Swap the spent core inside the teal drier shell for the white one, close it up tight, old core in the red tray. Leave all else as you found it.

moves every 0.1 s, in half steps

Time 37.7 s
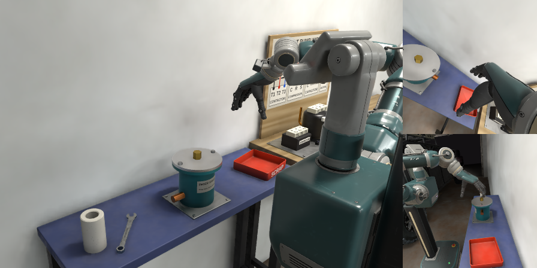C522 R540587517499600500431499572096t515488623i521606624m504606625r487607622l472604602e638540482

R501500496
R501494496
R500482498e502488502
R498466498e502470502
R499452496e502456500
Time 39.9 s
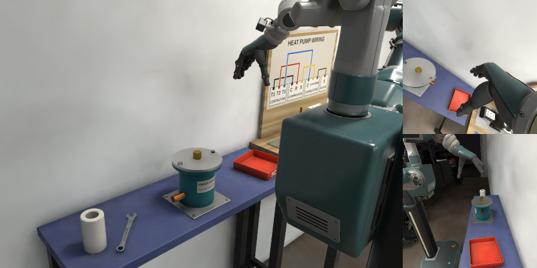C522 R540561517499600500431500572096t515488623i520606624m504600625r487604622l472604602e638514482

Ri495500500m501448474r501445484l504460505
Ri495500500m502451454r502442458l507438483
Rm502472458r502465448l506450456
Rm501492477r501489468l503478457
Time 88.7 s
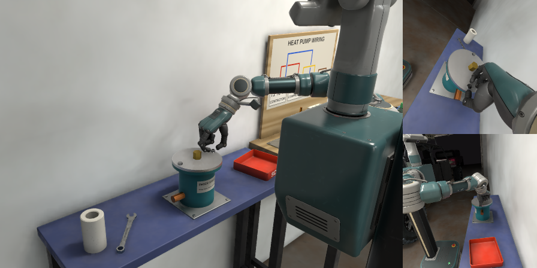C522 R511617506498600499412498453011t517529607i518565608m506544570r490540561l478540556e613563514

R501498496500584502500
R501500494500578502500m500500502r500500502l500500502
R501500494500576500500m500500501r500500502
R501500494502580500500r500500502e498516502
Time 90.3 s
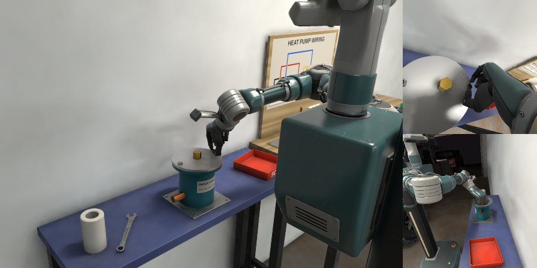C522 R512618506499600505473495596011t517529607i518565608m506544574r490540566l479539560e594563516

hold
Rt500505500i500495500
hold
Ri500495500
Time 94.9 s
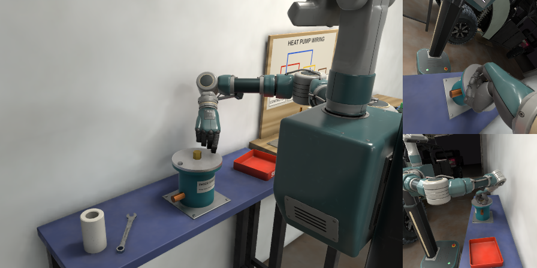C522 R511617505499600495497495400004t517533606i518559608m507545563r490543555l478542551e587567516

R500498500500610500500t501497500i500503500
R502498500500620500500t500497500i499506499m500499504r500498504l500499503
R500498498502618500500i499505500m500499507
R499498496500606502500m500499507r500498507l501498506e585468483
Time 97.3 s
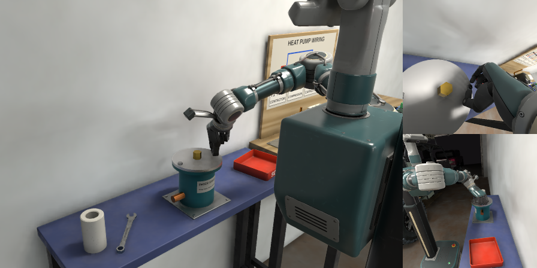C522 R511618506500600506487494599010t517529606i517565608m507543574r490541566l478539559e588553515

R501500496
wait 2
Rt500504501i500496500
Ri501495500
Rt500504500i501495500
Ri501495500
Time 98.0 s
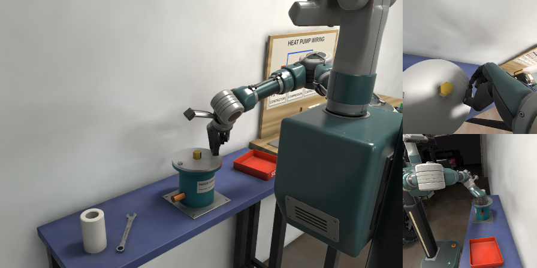C522 R511618506500600505487495599004t517533607i518560608m507543574r490541566l478539559e588553515

Rt500502500i500497500
Rt500502500i500500499
Rt500499499i500498498
Rt501501498i501495498m500500498r500500499l501500499
R499498496500492500500t501502498i501494498m500500497r500500497l501500497
R499498496500464500500m500500497
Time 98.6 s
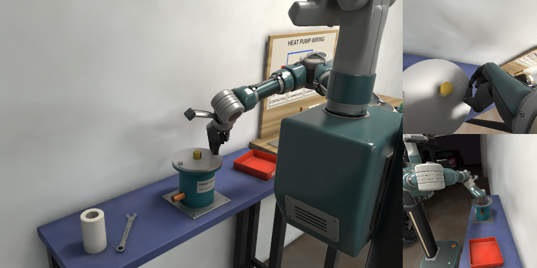C522 R511618506500600505483495598002t518534605i518558608m507543572r490541564l479539557e588553515

R501498496500430502500t500503499i501494498m500500497r500500497l501500497
R501498496498402502500m500500497r500500497e613508496
R501498496498390502500m500500497l500500498
R499500496500394502500i501494497m500500497r500500497l500500498e601504485
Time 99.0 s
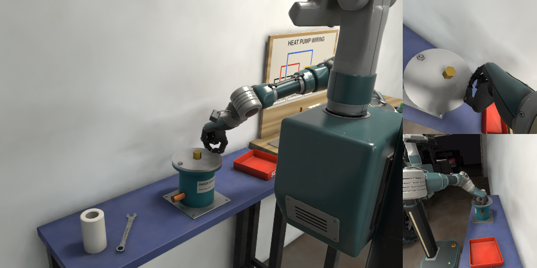C522 R511618506497600503427496568002t518534606i519558609m507543568r490540560l479539555e606555515

R501500496500402502500m500500497l500500498
R499500496500412502500m500500497r500501497l500501498e554494487
R499500496499420504500m500500497l500501498
R500498498499428504500
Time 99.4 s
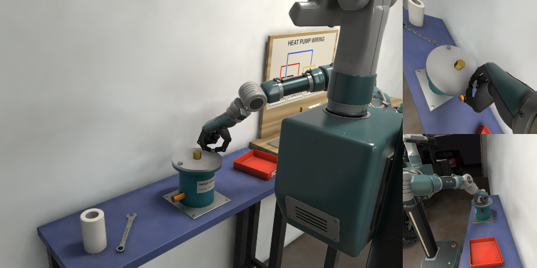C522 R511618506496600501401496515002t517534606i519558608m507543564r490541557l479540552e617554512

R500500500500432502500m500501499r499501499l500501499
R498500500502430502500e493528505
R498500500502428502500e489548509
R498500498500426500500m500501499r500501499e474564513
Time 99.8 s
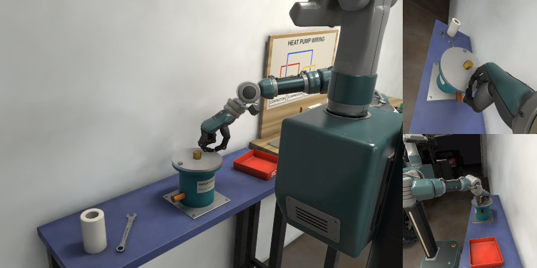C522 R511618506495600499405495468002t518534606i519558608m507544563r490542556l478541551e617559513

R498502498500414500500e456566517
R498502498498396500500
R501502496498382500500
R499500496500376500500e384510511
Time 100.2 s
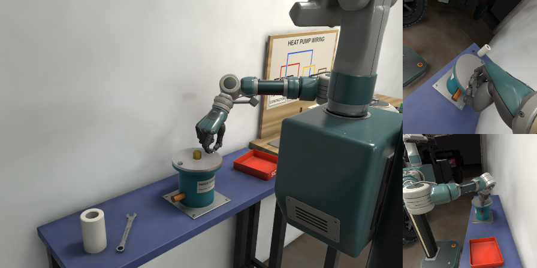C522 R511618506497600495450495414003t518534606i519558608m507545562r490543556l478541551e604569516

R501500496500376500500
R501500494500378500500e375490496
R501500496500412500500
R501498496500456498500
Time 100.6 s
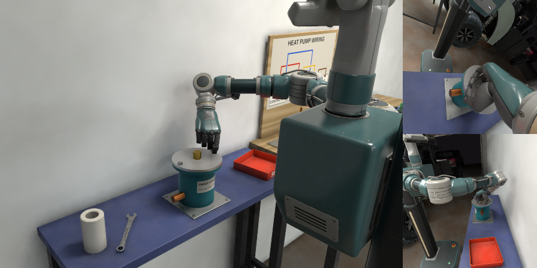C522 R510618505500600494517494402003t519534606i519558608m507545562r490543556l478541551e582568516

hold
hold
R500500498
hold
hold
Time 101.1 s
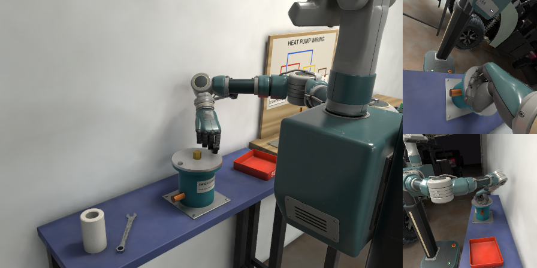C522 R511618505501600494519494402003t518534606i519558608m507545562r490543556l478541551e581568516

R502500498
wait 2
R500496498
R500492498
hold
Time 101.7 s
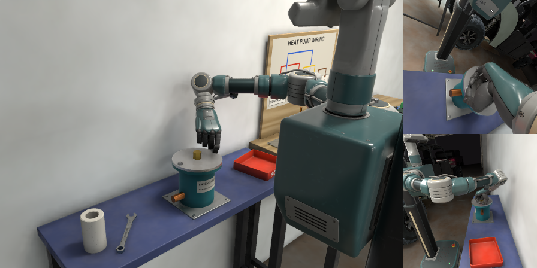C522 R511617505501600495519494402003t518534606i519558608m507545562r490543556l478541551e581567516

R500494498
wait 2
R500496498
R500494498
hold
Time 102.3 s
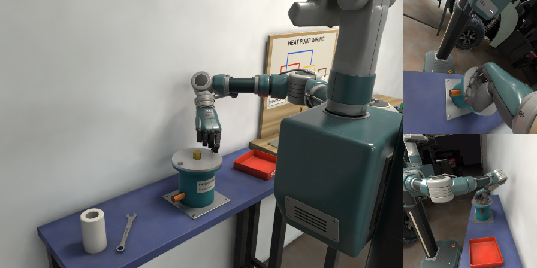C522 R511616505501600495519494402003t518534606i519558609m507545562r490543556l478541551e581567516

hold
Ri501494496
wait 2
R500502498500504500500t500501499i501497498
R500506498500510500500t501500500i501500500
R500506498500534500500t500499500i500501500
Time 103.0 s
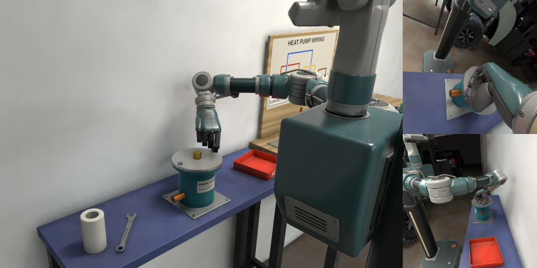C522 R511617505501600494514494401003t518534606i519558608m507545562r490543556l478541551e582567516

R500504500502562500500t500498500i499502500e558500507
R502502500502592500500t500497501i499503500
R502500500502608500500t500496500i500503500
R500498498500618500500t499496500i499506500m500499504r500500503l500500502e614494494
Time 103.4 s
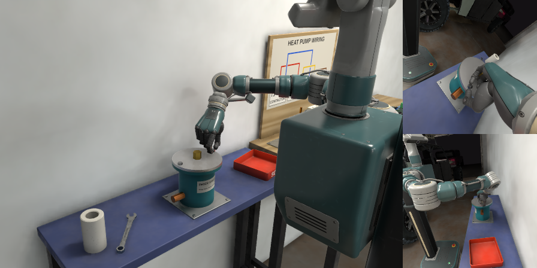C522 R511618506498600496453496412009t518530606i518562608m507545563r490543556l478541551e597567517

R498498498500618502500t499498500i499506499m500498507r500499504l500499503
R498498498500606502500i499503499m500499508r500497504l501498506e589472483
R501500496500594502500i500500499m500500506r500498505
R501496496502586500500m500500504r500499505l500500503
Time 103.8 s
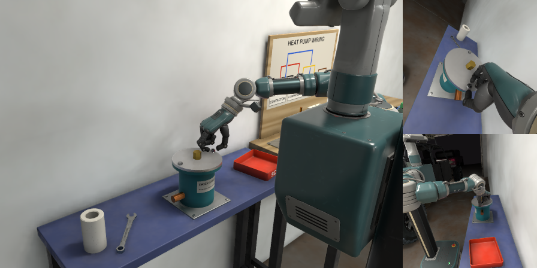C522 R511618506496600498407495465011t517529606i517566607m507544572r490540562l479539557e615563514

R501498494500580500500i500499500m500500503r500501503l500500502e536472488
R501498494500574500500r500500502l500500502
R501498494500574500500r500500502
R501498496500576500500e492488501
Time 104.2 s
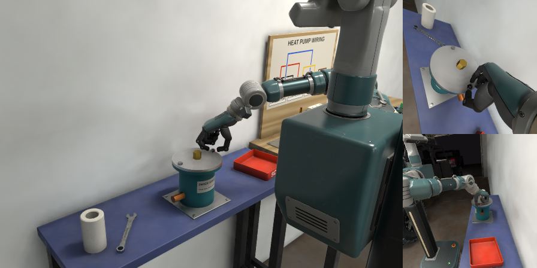C522 R511617506495600501401495516011t517529606i517566607m507543574r490540566l478539559e619558512

R501500496500578500500
R498500498502582500500
R498500498502594498500e434490514
R498498498502606498500
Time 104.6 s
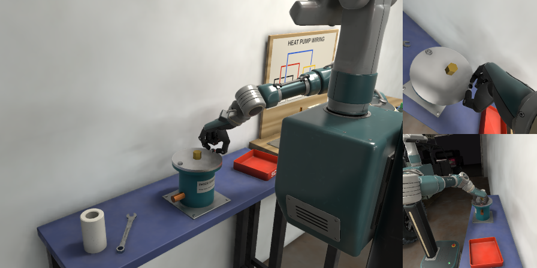C522 R511618506496600503428495569011t517529606i517566607m507543574r490540566l478539559e612557514

R499500496502614498500
R501500496502612498500e378492507
R501500496502578498500
R500498498502536498500
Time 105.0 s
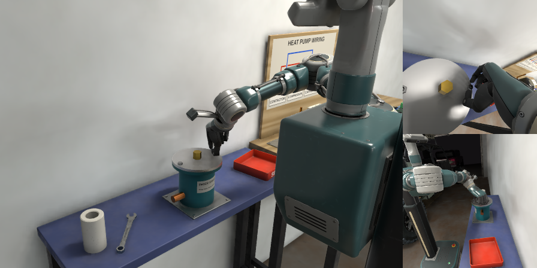C522 R511618506499600506482494598011t517529606i517566607m507543574r490540566l478539559e590555516

R502500498
hold
hold
Rt500505500i500495500
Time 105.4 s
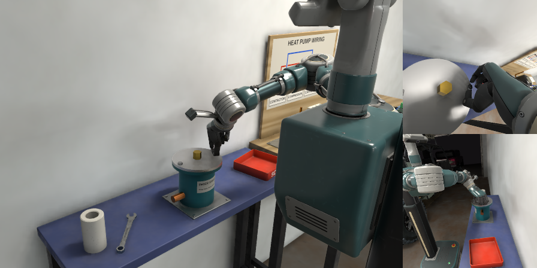C522 R511618506499600506484494598011t517529606i517565607m507543574r490540566l478539559e589555516

hold
Ri500495500
Ri500495500
Ri500495500
Rt500497500i500499500
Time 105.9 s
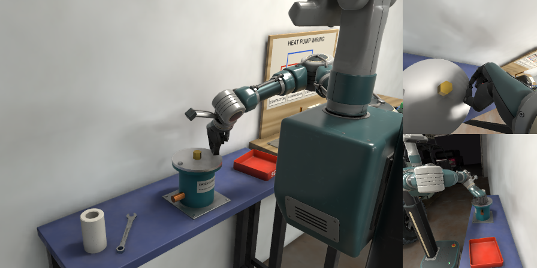C522 R511618506499600506484494598003t517533607i518559608m507543574r490540566l478539559e589555516

Rt501500499i501498498m500500499r500500499l501500499
Rt501503498i501496497m500500497r500500497l501500497
R501498496500488500500
R501498496498462500500t500504499i500495499m500500497r500500497l501500497
R500498498498432502500i501495498m500500497r500500497
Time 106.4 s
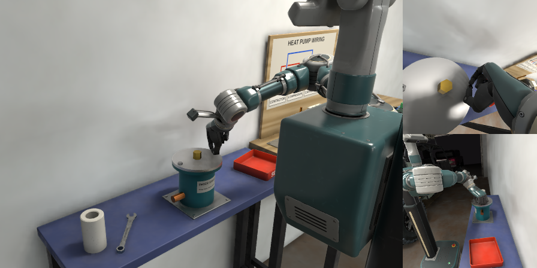C522 R511618506499600505473495596002t518534605i518558608m507544571r490540563l479540556e592555516

R500500498498404502500m500500497r500500497l500500498e610508494
R500500498500390502500m500500497r500500497l500500498
R501500496500392502500m500500497r500500497l500500498e597500482
R501500496500402502500m500500497l500501498
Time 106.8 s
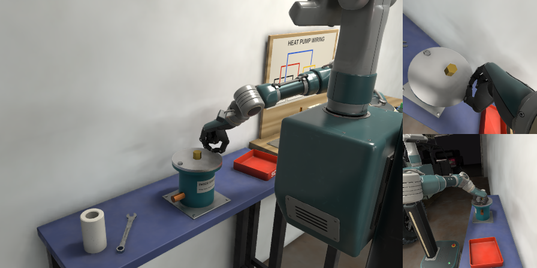C522 R511618507497600503418496558002t518534606i519558608m507544567r490540559l479540554e612556514

R501498496500414502500
R500498498499422504500m500501498r500501498l500501498
R500500498499426504500
R500500500500428502500
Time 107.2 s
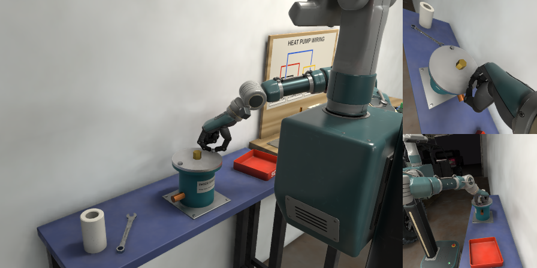C522 R511618506495600501400495505002t518534606i519558608m507544564r491540557l478541551e619556512

R498500500500430500500m500501499r499502499l500501499
R498500500500428500500e481542510
R500500498500424502500
R500502498498410502500
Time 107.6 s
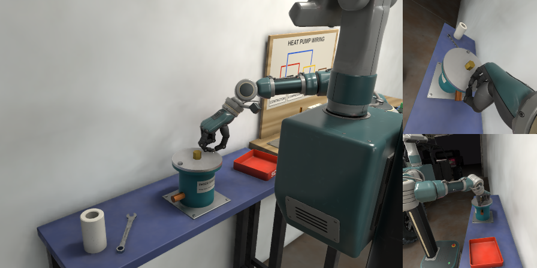C522 R511618506495600499410495457003t518534606i519558608m507545563r490542556l478542550e615562514

R501502496498398500500
R501502496498386500500
R501500496498380500500e386514510
R501500496498378500500
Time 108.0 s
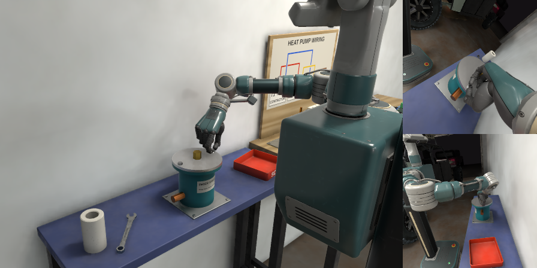C522 R511618506497600495464495407003t518535606i519559608m507545563r490542556l478542550e597567517

R501500494500384498500e382500495
R501500496500420498500
R501498496500464498500
R502500498
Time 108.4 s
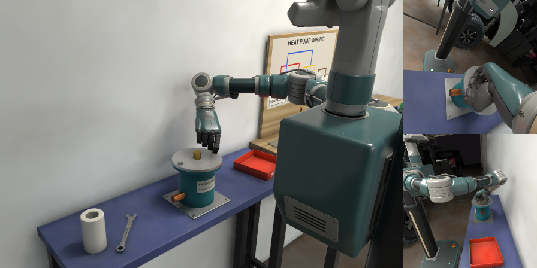C522 R511617505500600495519495402003t518534606i519558608m507545563r490542556l478542550e581567516

hold
hold
R500496498
R501492496
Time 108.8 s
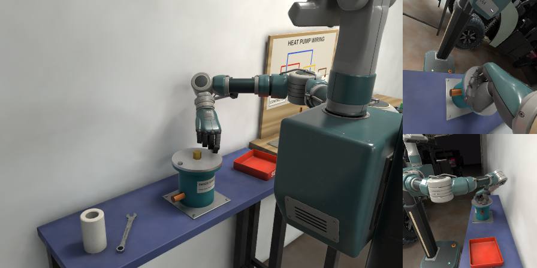C522 R511617505501600495519495402003t518534606i519558608m507545563r490542556l478542550e581567516

hold
hold
Rt501504498i501494497r500501500
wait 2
R500500498500502500500t500502499i500497499
R500504498500510500500t499500500i500501500r500499500
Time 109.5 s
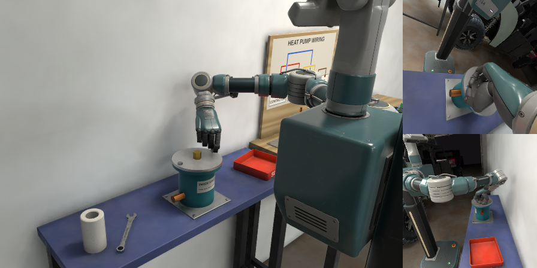C522 R511617505501600495519495402003t518534606i519557608m507545563r490543556l478542550e581567516

R500504500500536500500t500499500
R500504500502562500500t500498500i500502500e562500506
R502502500502590500500t501497501i500503500
R502498500502608500500t500497500e609496502
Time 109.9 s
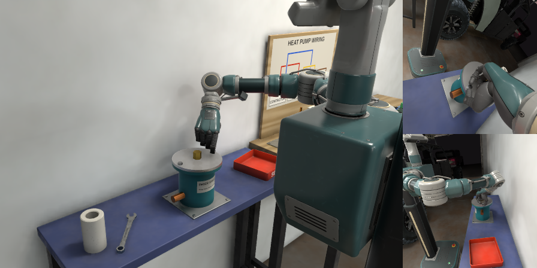C522 R511617506499600496481495402006t518532607i519560608m507545563r490542556l478542550e592567517

R502498500500618500500t500497500i499506500m500499504r500500503l501498502
R500498498500618502500m500498507r500499503l501498505e607482485
R500498498500606502500i499504500m500498508r500499507l500499504
R499496496502594502500i499500500m499500506l500499502e565468484
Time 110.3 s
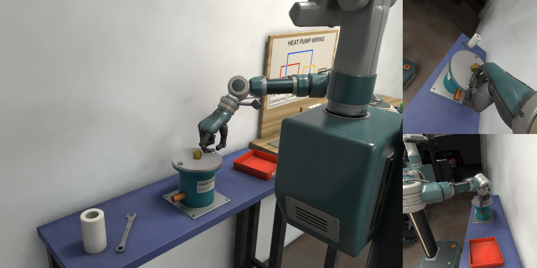C522 R511618506496600497417495444011t518529606i518566608m507543570r490541560l478540554e612564515

R499498496502586500500m499500504r500499504l500499504
R501498496500578500500i500499500r500500502
R501498496500574500500r500500502l501500504e521476493
R501498496500572500500r500500502
